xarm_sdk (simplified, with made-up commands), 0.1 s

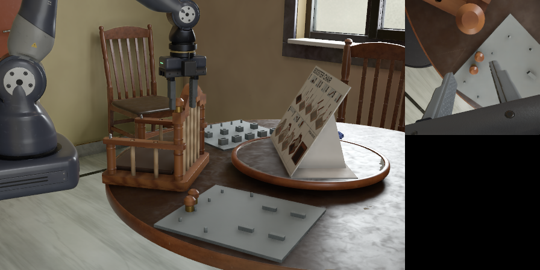R 441 -53 258, 0 1 -100, 100 2 0, 45. Base. Camera -83 -1221 535, 43 86 -27, 90 -44 1
arm.set_servo_cartesian([441.2, -52.9, 258.1, -179.8, -0.5, 91.0])
arm.set_gripper_position(351)
base.move(0.0, 0.0, 0.0)

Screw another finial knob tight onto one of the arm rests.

arm.set_servo_cartesian([430.7, -96.0, 233.9, -179.9, 0.1, 92.5])
